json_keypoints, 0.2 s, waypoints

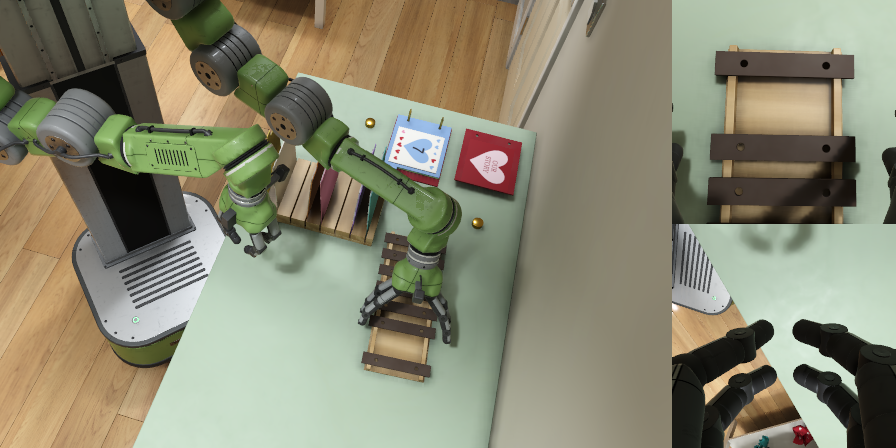R 461 132 228, -5 -2 -100, 94 35 -6, 12, tips 19 -14 147, 18 14 147, -18 14 146, -18 -14 146. L 691 345 60, 37 -34 -86, -66 -75 1, 126, tips 18 83 142, 18 -83 142, -18 -83 141, -18 83 141. Base. Camera 1005 -65 1219, -43 30 -85, 50 87 6
{"right": {"points": [467.8, 134.8, 347.7, 446.4, 126.7, 228.8, 476.5, 137.9, 226.9], "thumb": [18.8, -14.1, 146.9], "index": [18.4, 14.1, 146.6], "middle": [-18.4, 14.4, 146.4], "ring": [-18.4, -13.7, 146.1]}, "left": {"points": [646.2, 386.2, 163.7, 642.6, 290.7, 60.7, 739.3, 400.2, 59.4], "thumb": [18.3, 82.8, 141.6], "index": [18.4, -82.6, 141.7], "middle": [-18.4, -83.1, 141.2], "ring": [-18.4, 82.9, 141.1]}, "base": [0.0, 0.0, 0.000]}

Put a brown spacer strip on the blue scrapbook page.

{"right": {"points": [467.9, 134.7, 347.6, 446.5, 126.7, 228.7, 476.4, 137.9, 226.9], "thumb": [18.8, -13.7, 146.4], "index": [18.4, 13.4, 145.8], "middle": [-18.4, 14.2, 146.7], "ring": [-18.4, -13.5, 146.0]}, "left": {"points": [645.8, 386.3, 160.4, 642.3, 291.3, 57.0, 739.1, 400.7, 56.4], "index": [18.4, -82.8, 141.6], "middle": [-18.4, -83.2, 141.5], "ring": [-18.4, 83.4, 141.3]}}
